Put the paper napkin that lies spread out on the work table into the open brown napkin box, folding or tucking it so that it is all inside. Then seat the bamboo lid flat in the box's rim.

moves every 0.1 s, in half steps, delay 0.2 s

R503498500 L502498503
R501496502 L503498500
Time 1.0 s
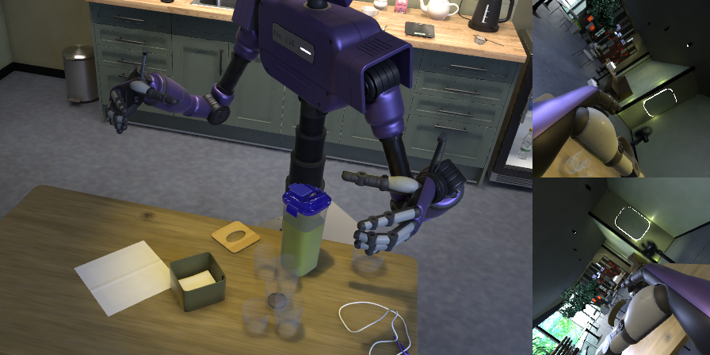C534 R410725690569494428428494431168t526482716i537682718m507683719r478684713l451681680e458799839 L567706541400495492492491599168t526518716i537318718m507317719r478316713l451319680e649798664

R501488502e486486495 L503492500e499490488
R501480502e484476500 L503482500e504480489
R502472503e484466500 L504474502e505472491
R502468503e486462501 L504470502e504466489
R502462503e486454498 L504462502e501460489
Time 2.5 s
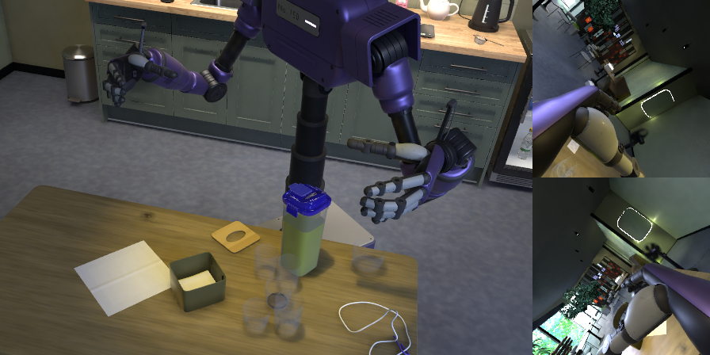C534 R409698690569494428428494431168t526482716i537682718m507683719r478684713l451681680e454770845 L567679541400495492492491599168t526518716i537318718m507317719r478316713l451319680e655771664

R504456502e490452490 L504456502e496458485
R503458500e489454489 L503458500e496458485
R503460500e489454489 L503460500e495460487
R501458502e489454489 L502458503e493460485
R502458503e489454489 L502458503e495460487
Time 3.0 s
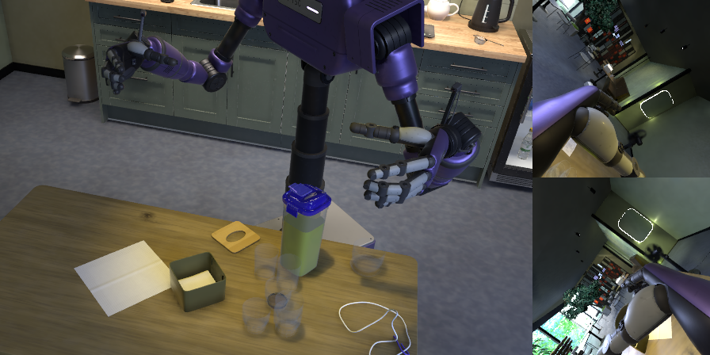C534 R410686690569494428428494431168t526482716i537682718m507683719r478684713l451681680e453758846 L567667541400495492492491599168t526518716i537318718m507317719r478316713l451319680e656759664

R502460503e491454489 L504460502e495460487
R501458502e490454487 L503460500e495458484
R501458502e490454487 L503460500e495458484
R501456502e487452487 L504458502e495458484
R502460503e489454489 L504460502e493460485
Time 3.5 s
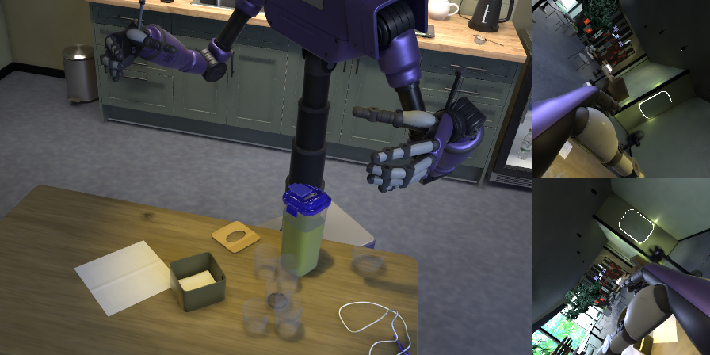C534 R410675690569494428428494431168t526482716i537682718m507683719r478684713l451681680e453746847 L567656541400495492492491599168t526518716i537318718m507317719r478316713l451319680e657747665

R502458503e487454487 L504460502e495460484
R501462502e490456487 L503462500e493460485
R503456500e489454486 L503458500e494458482
R503456500e489454486 L504458502e494458482
R502458503e489454486 L504458502e493458485
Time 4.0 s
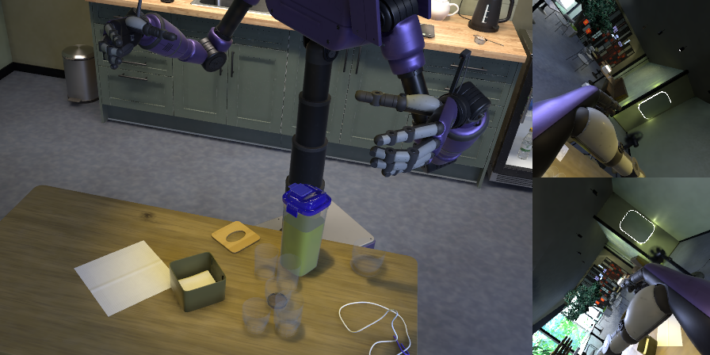C534 R409664690569493428428494431168t526481716i537682718m507683719r478684713l451681680e453734848 L567645541400495492492491599168t526518716i537318718m507317719r478316713l451319680e658736665

R502458503e487452487 L504456502e494458482
R502458503e487452487 L502458503e494458482
R503458500e486454485 L502458503e495458484
R503458500e488454484 L503458500e495458481
R504456502e488454484 L504460499e495458481
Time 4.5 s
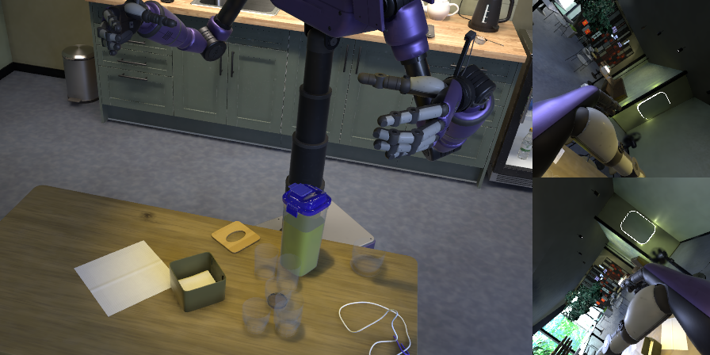C534 R409653690569494428428494431168t526481716i537682718m507683719r478684713l451681680e452722850 L567633541400495492492491599168t526518716i537318718m507317719r478316713l451319680e659724665

R502462503e489454486 L506464501e493460485
R502468503e492456486 L504470502e493462491
R501476502e492464486 L502476503e493468491
R501484502e489476486 L504484502e492482486
R501492502e486488485 Le492494481
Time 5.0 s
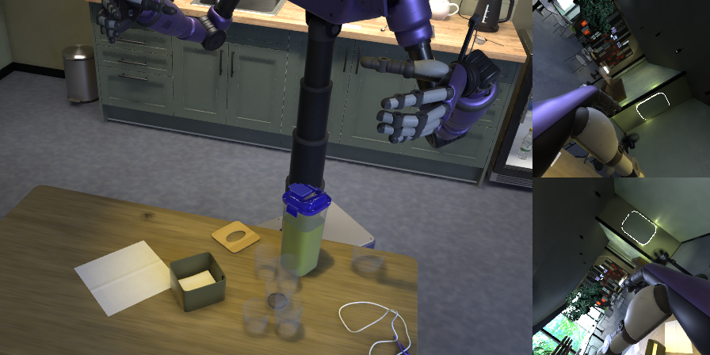C534 R410643690569494428428494431168t526481716i537682718m507683719r478684713l451681680e452711851 L567624541400495492492491599168t526518716i537318718m507317719r478316713l451319680e660713667

hold
hold
hold
hold
hold
